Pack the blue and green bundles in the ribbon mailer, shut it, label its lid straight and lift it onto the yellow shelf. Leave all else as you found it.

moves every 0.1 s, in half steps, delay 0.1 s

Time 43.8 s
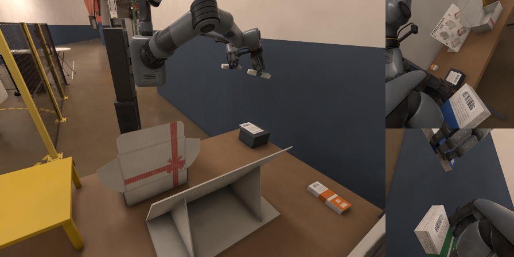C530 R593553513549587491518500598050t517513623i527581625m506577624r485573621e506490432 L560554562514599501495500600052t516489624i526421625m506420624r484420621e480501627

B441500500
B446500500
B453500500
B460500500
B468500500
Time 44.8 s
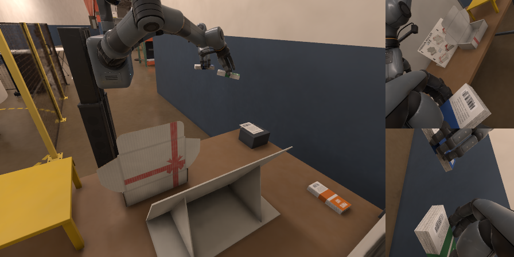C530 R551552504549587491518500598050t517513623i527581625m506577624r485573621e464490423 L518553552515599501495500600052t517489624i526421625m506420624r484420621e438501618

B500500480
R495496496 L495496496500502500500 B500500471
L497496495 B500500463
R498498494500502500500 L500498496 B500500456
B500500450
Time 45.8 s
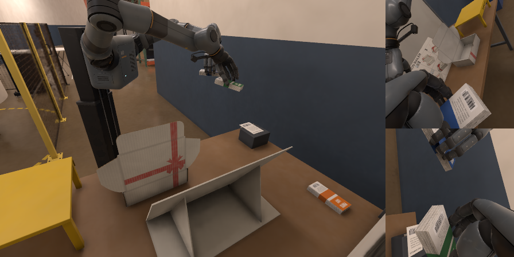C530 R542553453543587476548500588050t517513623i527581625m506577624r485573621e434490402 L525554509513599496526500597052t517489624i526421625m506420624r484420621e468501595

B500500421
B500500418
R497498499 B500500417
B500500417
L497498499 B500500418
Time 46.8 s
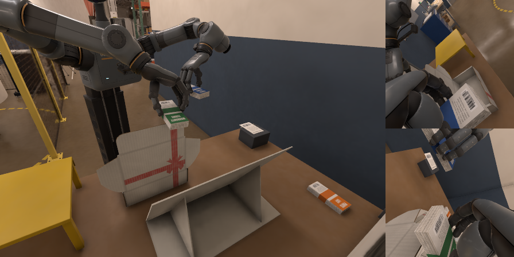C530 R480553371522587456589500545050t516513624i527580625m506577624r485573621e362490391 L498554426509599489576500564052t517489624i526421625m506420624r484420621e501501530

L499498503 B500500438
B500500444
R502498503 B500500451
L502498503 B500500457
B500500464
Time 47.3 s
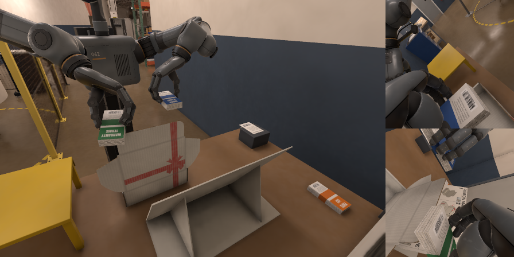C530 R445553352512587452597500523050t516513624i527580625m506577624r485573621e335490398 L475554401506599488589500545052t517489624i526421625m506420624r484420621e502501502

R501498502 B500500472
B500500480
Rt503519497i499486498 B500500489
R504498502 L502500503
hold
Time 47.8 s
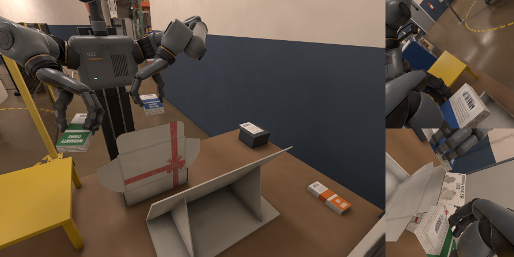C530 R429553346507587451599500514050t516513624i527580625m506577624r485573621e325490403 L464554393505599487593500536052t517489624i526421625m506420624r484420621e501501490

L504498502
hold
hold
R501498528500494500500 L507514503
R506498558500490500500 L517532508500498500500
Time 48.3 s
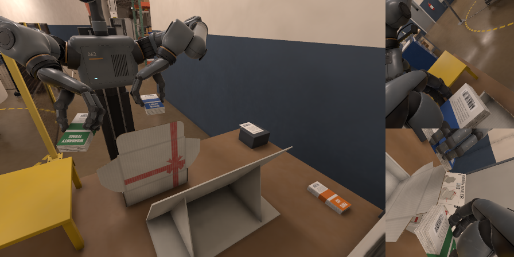C530 R430553346507587451599500514050t517513624i527580625m506577624r485573621e325490403 L465554393505599487593500537052t517489624i526421625m506420624r484420621e501501490

R511498583500486500500 L526546514500496500500
R515504597500482500500 L530554517500494500500
R517522593500480500500e493496504 L531562515500494500500
R521546581500480500500e509502496 L531564515500496500500
R526570555500484500500e522516483 L533566514500496500500
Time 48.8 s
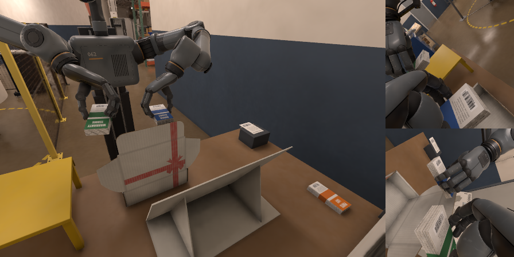C530 R434555368514587452596500528050t517513624i527580625m506577624r485573621e321489404 L472567396506599487592500540052t517489624i526421625m506420624r484420621e504507494

R528590532502488499500 L536566515500494500500
R528598518502490499500 L533564514500494500500
R528598513502490499500 L531564515500496500500
R528596513501490497500 L533564514500496500500
R526598512499490498500 L533562514499494498500
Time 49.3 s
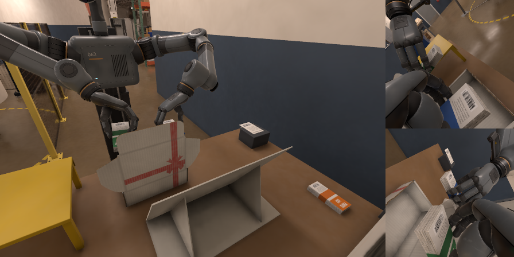C530 R442578377519587454592500539050t517513624i527580625m506577624r485573621e329500397 L481585400506599488590500544052t517489624i526421625m506420624r484420621e507515498

R525596510499490498500 L531560515499494498500
R525592510499490498500 L529554515500496500500
R520574509500492500500 L521542510500496500500
R513554506 L514528507
R507528503499498498500 L508514505
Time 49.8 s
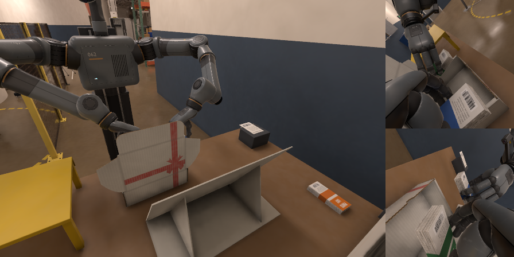C530 R449603380523587456588500547050t517513624i527581625m506577624r485573621e337520391 L489601404507599488588500548052t517489624i526421625m506420624r484420621e508522500

R501508502
hold
hold
hold
hold
R498522497
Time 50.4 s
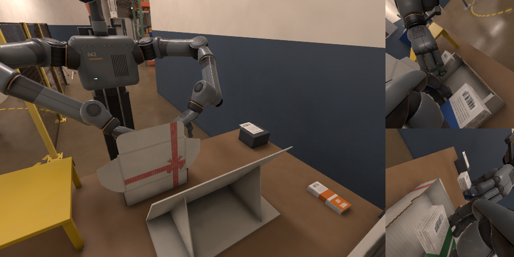C530 R450607381524586456588500548050t517513624i527580625m506577624r485573621e338524391 L490603405507599488588500548052t517489624i526421625m506420624r484420621e509523500

R498544494
R500558496
R501562497
R500562500
R498558501
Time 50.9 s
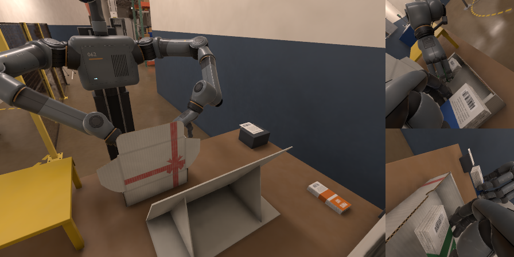C530 R449619380524587456588500548050t517513624i527581625m506577624r485573621e339534391 L490603404507599488588500548052t517489624i526421625m506420624r484420621e509523500

R499546503
R498534501
R500528500
R500526500
R500516500
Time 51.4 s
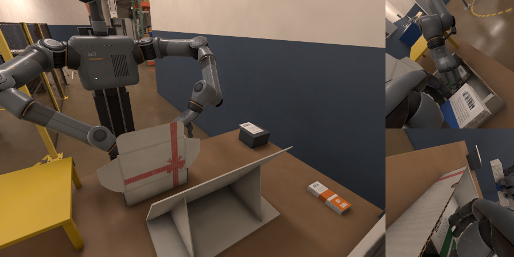C530 R449631380524587456588500548050t517513624i527580625m506577624r485573621e340545392 L490603405507599488588500548052t517489624i526421625m506420624r484420621e509523500

R498506501
hold
hold
R499506498t501515499i500490499m500497500
Rt500505500i500497500m500499500
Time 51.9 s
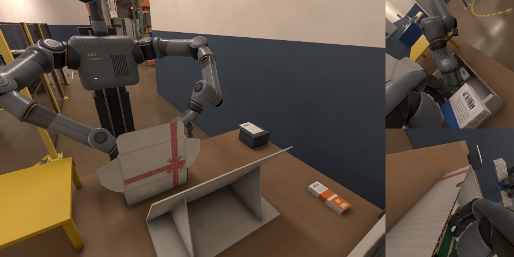C530 R450632380525586456587500548050t517512624i527580625m506577624r485573621e340547393 L490603405507599488588500548052t517489624i526421625m506420624r484420621e509523500

R497506499501500502500t500499500i500501500m500501500r500501500
R500502500t500499500i500501500m500502500r500502500
R498484501t500499500i500502500m500503501r500503500
R498460501t500498500i500502500m500504501r500503500
R500436500t500495500i501506500m500507501r499507500
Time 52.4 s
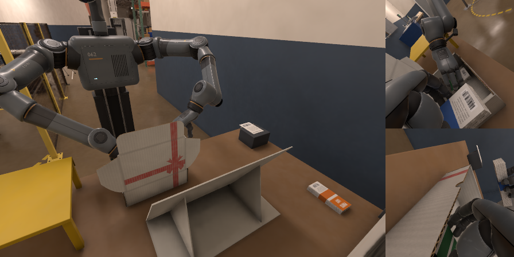C530 R449632380525586456587500548054t517510624i527582625m506579624r485575621e340546393 L490603405507599488588500548052t517489624i526421625m506420624r484420621e509523500

R497426499500500500500t500493500i501507500m500509500r499514500
R491414497501506494500t500495500
R482410495504512488500t500498500i500502500m500504500
R470432491505522478500m500502500
R460458485505530471500
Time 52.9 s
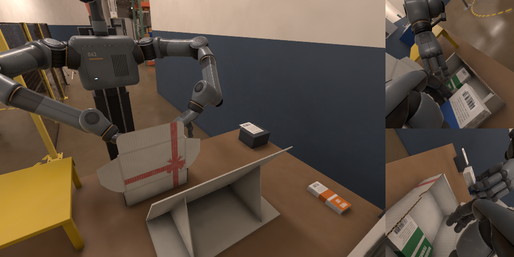C530 R448611379527586456589495544069t517504624i527589625m506588624r484589621e333533391 L491603405507599488588500548052t517489624i526421625m506420624r484420621e509523500

R454472480504534466500
R455474479506534465500 L494500499
R455476482506534465500 L475510487
R455474482504534466500 L452522474
R454476480504536466500 L432530461
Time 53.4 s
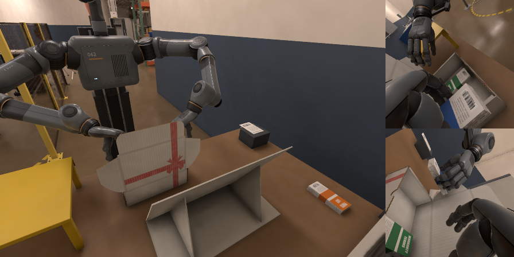C530 R437601375538579451593466516069t517504624i527589625m506589624r484589621e310556405 L488603403507599488588500548052t517489624i526421625m506420624r484420621e508524499

R454478480503536465500 L420536454
R454478480503536465500e481598607 L422548457
R452478481506536465500e496590612 L439558468
R455478482506536465500 L468568483
R455478482504536466500 L490572495
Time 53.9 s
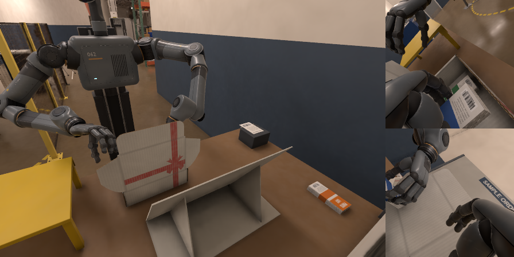C530 R425593370545568442577438485069t517504624i527589625m506589624r484589621e302580431 L469615392507599488588500548052t517489624i527421625m506420624r484420621e502531484

R455478482504536466500 L500562500
R453478483504536466500 L501550502
R453478483506536468500 L501540502
R456480483506534468500 L500532500
R465484487504528473500 L500518500
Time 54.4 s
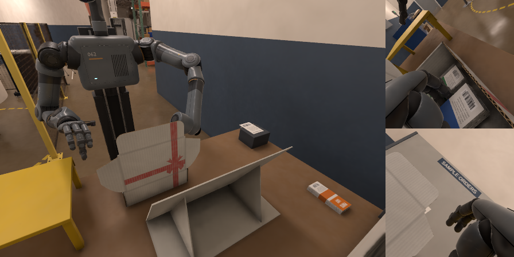C530 R413586365544558431545419461069t517504624i527589625m506589624r484589621e317599463 L468631392507599488588500548052t517489624i527421625m506420624r484420621e499542482

R476490492503522482500
R485494495501512490500
hold
hold
hold
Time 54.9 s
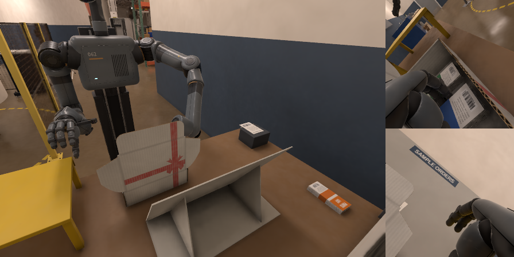C530 R408583363541553426526415454069t517504624i527589625m506589624r484589621e333602479 L468634392507599488588500548052t517489624i527421625m506420624r484420621e499543481

Rt500502500m500497500r500498500 L500500500t502484498i500508499m500505499
Rt500508500i499494499m500492500r501492500 Lt501495500i500503500m500502500r500501500
Rt500512500i499490499m500488500r501489500 Lt500501500i500499500m500499500r500499500
Rt500511500i499490500m500488500r501488500 L500494500t499501500i500499500m500498500r500498500
Rt500510500i499489500m500495500r500495500 L498476501t499501500i500498500m500498500r500497500
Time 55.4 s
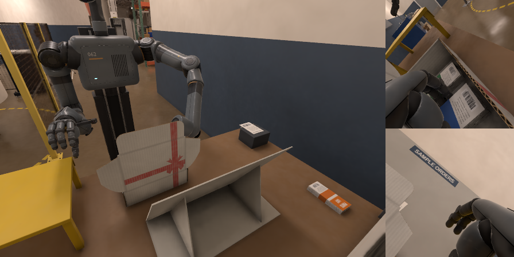C530 R408583363541553426526415454056t517510624i527584624m506582624r484582621e333602479 L468634392507599488588500548054t518490624i527420625m506420625r484420621e499543481

Rt500502500i500495500m500495500r500495500 L498456501t500502500i500498500m500497500r500497500
Rt500502500i500496500 L500436500t500505500i501494500m500494500r499494500
Rm500499500 L501422502501498502500t500505500i501493500m500493500r499493500e514440510
Rt500508499i500495500m500499500 L513412506503492508500
R503498501502500499500t500501500i500499500 L524410511505486516500t500501500
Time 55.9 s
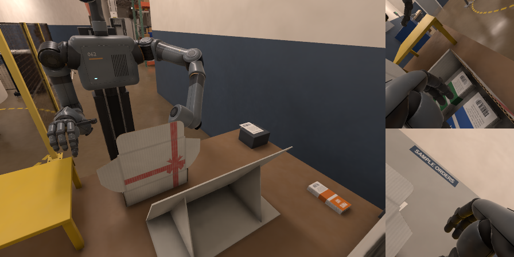C530 R408583363541553426526415454039t517518624i526574625m506574624r485574621e333602479 L468620392507599487587500549065t517495624i527414625m506413625r484413621e501533483

R514486503506500501500t500508498i500495499m500497499e465500461 L538432518508476523500i500499500m500499500
R524474504508500505500t500498500i500502500m500500501e441498426 L550456522510468530500
R532464506512500507500i500502500m500501500 L556470524510464534500
R540458507517500508500 L554472525510464534500
R547452510519500511500 L555472526510464534500
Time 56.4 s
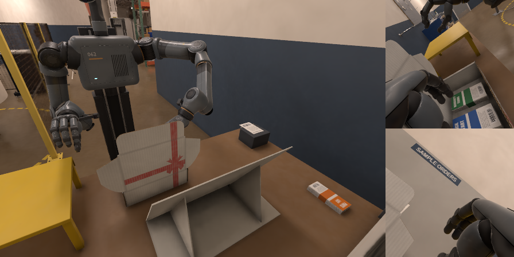C530 R412578363540558429528418449034t517522623i526572624m506573625r485574621e325602466 L478604397487599493571514569069t517496624i527411625m506411625r484411621e507528495

R550450511519500511500 L555472526509464532500
R550448511519500511500 L556472528509464532500
R549450509519500511500 L555472526510466534500
R552454507519498511500 L555474526510466534500
R556460506518498510500 L552474526509464532500
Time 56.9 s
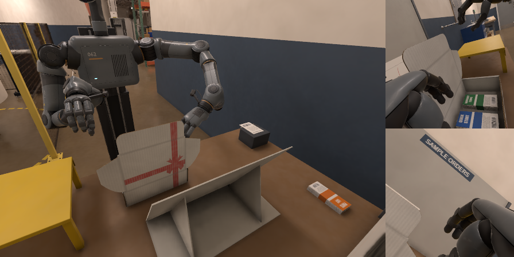C530 R425565366533573440535432436037t517520623i526573624m506574624r485574621e336599443 L492595405458591492537525589069t517496624i527411625m506411625r484411621e511528509

R560464504517500508500e574470438 L552472526511464531500
R563472502515500509500e562458429 L552474521512466533500
R565480498514500507500e559458440 L544478505510466534500
R568486494513500506500e554456451 L537486488509464532500
R571492495512500507500e546454454 L532490468509464532500
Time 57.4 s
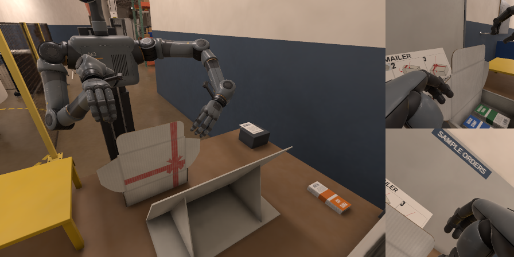C530 R442557367526584453541446426037t517520623i526573624m506574624r485574621e355591426 L505588410436575482498521598069t517496624i527411625m506411625r484411621e511527519

R568496494509500506500e540454455 L526494455509464532500
R562498493509500503500e534456461 L519498445509464532500
R555498493508500502500e534462476 L518498443511466531500
R543500496507498503500e528472484 L515498453509472525500
R531500499504498502500e518478488 L509498466505478518500
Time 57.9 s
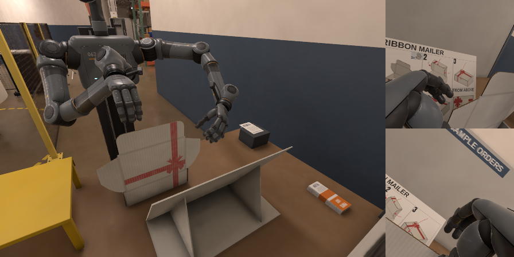C530 R459556366521590461543456421037t517520623i526573624m506574624r485574621e367578416 L512585397425555464461506592069t517496624i527411625m506411625r484411621e511531514

R514498500e509488492 L505498482
Re501496497 L501498494501496502500
hold
hold
R504520500t500502500i500498500m500498500r500497500
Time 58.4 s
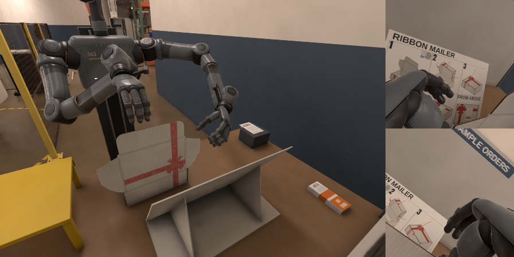C530 R463556366521591463544458421037t517520623i526573624m506574624r485574621e369575414 L513585392424550458451500587069t517496624i527411625m506411625r484411621e511531512

R506540498t500505500i500496500m500496500r501494500
R504548500i500496500m500496500
R502548499t500504500i500496500m500496500r501494500 L498500501
R500544500t500503500i500496500m500496500r501494500
R500536500t500503500i500496500m500496500r501494500
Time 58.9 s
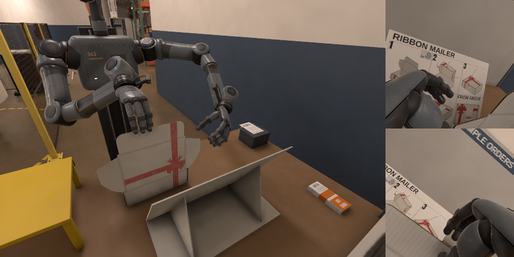C530 R464566366521591463544457421028t517525623i526569624m506569624r486567621e367579416 L513585392424550458451500587069t517496624i527411625m506411625r484411621e511532512

R500522500t500503500i500496500m500496500r501494500
Rt500503500i500496500m500496500r501494500
Rt500504500i500496500m500496500r501494500
Rt500504500i500496500m500496500r501494499
Rt500504500i500495500m500496500r501494499
